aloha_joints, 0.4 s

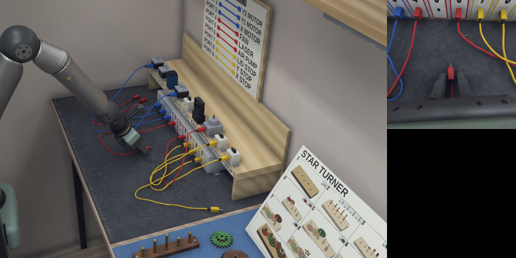R joints 88 24 8 121 8 0 -14, 141 -542 17, 14 -55 -82, -97 -24 0, 23. Torso joints 435. Camera -1267 -195 1025, 79 -30 -54, -33 -94 4
[1.529, 0.422, 0.142, 2.120, 0.146, -0.003, -0.238, 0.21, 0.435]

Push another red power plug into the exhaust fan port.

[1.530, 0.421, 0.144, 2.118, 0.145, -0.001, -0.238, 0.00, 0.435]
